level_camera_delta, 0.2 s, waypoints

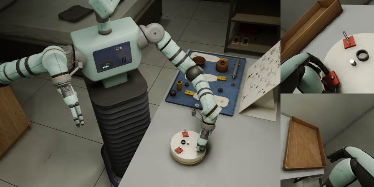R -283 656 637, 0 100 0, 37 0 -93, 81, tips 13 -10 103, 18 89 104, 3 90 105. L 184 1066 759, -2 99 16, 35 -14 93, 15, tips 12 -18 92, 16 -53 93, 6 -38 52. Base. Camera 1938, -6 67 74, 100 10 0

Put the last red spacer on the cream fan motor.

R500500500500500500500 L500500500500500500501t500502500i500498500m500500500 B500500500
